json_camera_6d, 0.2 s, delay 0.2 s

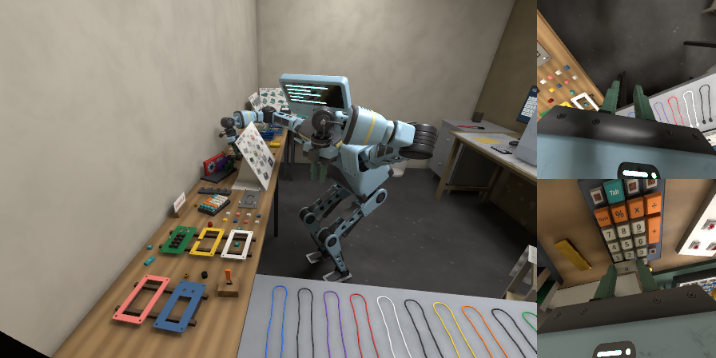R -209 -179 1641, 26 87 41, 17 -46 87, 36. L 176 -6 862, 2 88 47, 68 33 -66, 26. Base. Camera 645, -1 -89 -46
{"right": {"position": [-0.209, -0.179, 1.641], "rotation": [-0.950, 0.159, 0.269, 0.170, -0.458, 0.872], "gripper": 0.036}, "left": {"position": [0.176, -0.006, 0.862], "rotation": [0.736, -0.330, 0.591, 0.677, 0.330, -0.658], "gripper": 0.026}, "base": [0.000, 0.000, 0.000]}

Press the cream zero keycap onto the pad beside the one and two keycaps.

{"right": {"position": [-0.209, -0.180, 1.640], "rotation": [-0.950, 0.159, 0.269, 0.170, -0.458, 0.873], "gripper": 0.051}, "left": {"position": [0.176, -0.006, 0.862], "rotation": [0.736, -0.330, 0.591, 0.677, 0.330, -0.658], "gripper": 0.026}, "base": [0.000, 0.000, 0.000]}
